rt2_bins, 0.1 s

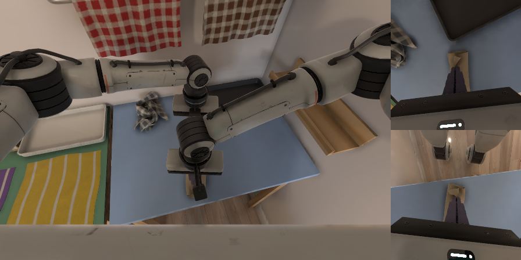R 312 1 46, 2 0 -100, 4 100 0, 2. L 482 0 50, -2 0 -100, -6 -100 0, 2. Base. Head 0 56. Camera 141 0 573, 56 0 -83, 0 -100 0

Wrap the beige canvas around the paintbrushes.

0 128 131 127 128 128 128 254 128 131 126 128 128 128 255 128 128 128 128 128
